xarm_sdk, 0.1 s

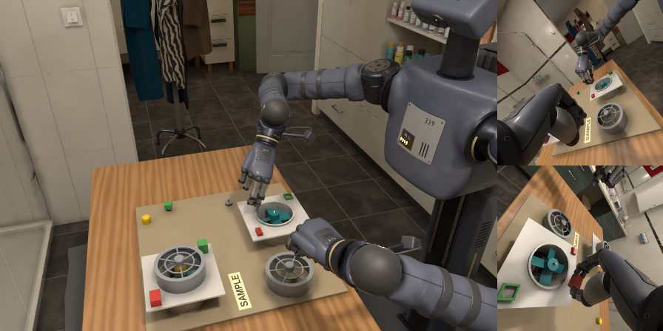R 504 -119 121, 28 -15 -95, 46 89 0, 24, tips 16 25 124, 24 64 125, 7 63 125, -10 43 56, -22 42 51. L 508 172 178, 4 -45 -89, -7 89 -45, 0, tips 21 -44 80, 18 -46 124, 6 -44 74, -10 -40 66, -22 -39 60. Base. Camera 837 703 757, -31 -79 -52, -93 37 -2
right.set_servo_cartesian([503.5, -119.0, 120.8, 179.9, 18.5, 152.4])
right.set_gripper_position(211)
right.move_thumb(15.5, 24.8, 124.2)
right.move_index(24.0, 64.1, 124.9)
right.move_middle(7.1, 63.2, 125.1)
right.move_ring(-10.0, 43.5, 55.7)
right.move_little(-22.0, 41.9, 50.7)
left.set_servo_cartesian([508.4, 171.5, 178.4, -153.0, 0.4, -175.4])
left.set_gripper_position(0)
left.move_thumb(21.0, -44.1, 80.2)
left.move_index(17.6, -45.6, 123.7)
left.move_middle(6.0, -43.8, 74.3)
left.move_ring(-9.9, -40.1, 66.3)
left.move_little(-22.3, -38.5, 59.6)
base.move(0.0, 0.0, 0.0)

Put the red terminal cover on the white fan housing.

right.set_servo_cartesian([511.2, -84.3, 119.0, 180.0, 18.4, 160.9])
right.set_gripper_position(79)
right.move_thumb(17.1, 47.0, 117.4)
right.move_index(22.9, 55.8, 122.6)
right.move_middle(6.1, 51.5, 120.2)
right.move_ring(-10.3, 42.9, 55.8)
right.move_little(-21.4, 41.5, 51.0)
left.set_servo_cartesian([508.5, 171.6, 178.3, -152.9, 0.3, -175.5])
left.move_thumb(21.0, -44.6, 80.2)
left.move_index(17.0, -46.9, 124.3)
left.move_middle(5.9, -43.4, 74.8)
left.move_ring(-10.2, -40.4, 65.7)
left.move_little(-22.3, -38.5, 59.5)
base.move(-0.1, 0.0, 0.0)
